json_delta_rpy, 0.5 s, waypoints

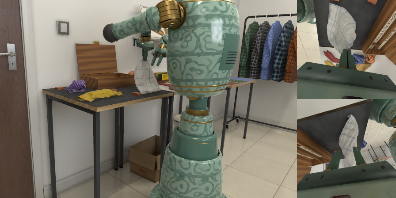R 437 -150 978, -8 60 -80, -100 -3 7, 40. L 419 -20 1017, 22 -25 -94, 98 2 22, 2. Base. Camera -597 1108 1094, 64 -74 -22, -75 -66 4

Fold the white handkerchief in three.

{"right": {"position": {"x": 10.0, "y": -6.4, "z": 30.1}, "rotation": {"roll": 11.3, "pitch": -2.5, "yaw": -1.8}}, "left": {"position": {"x": 17.3, "y": 9.0, "z": 73.6}, "rotation": {"roll": -0.1, "pitch": -2.4, "yaw": 0.5}, "grip": 0.03}, "base": {"forward": 0.0, "left": -0.1, "turn_left": 0.0}}
